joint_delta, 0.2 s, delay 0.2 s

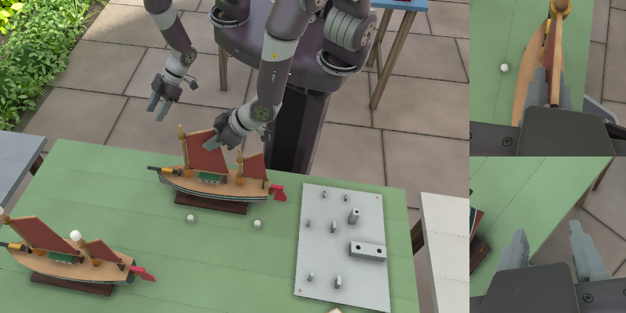R joints 17 23 69 105 0 -55 0, 359 -278 172, 59 -18 -79, -29 -96 0, 47. L joints -11 21 45 104 -65 -35 14, 414 0 261, 27 -59 -76, -91 -42 0, 7. Torso joints 896. Base. Camera 897 430 1028, -50 -36 -79, -58 81 0

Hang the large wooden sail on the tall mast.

L499501503499504500497522 B500500500
